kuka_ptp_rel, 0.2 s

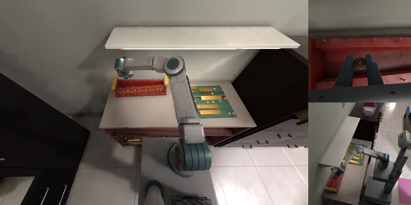R joints -2 68 67 78 86 -65 79, 668 372 181, 50 3 -86, 7 -100 0, 19. Torso joints 535. Base. Camera -5 152 775, 57 0 -82, 1 -100 0

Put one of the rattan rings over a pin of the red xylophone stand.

PTP_REL {A1 -1.81, A2 0.75, A3 0.04, A4 -2.37, A5 0.07, A6 -0.66, A7 -0.63}
GRIP(16.4)
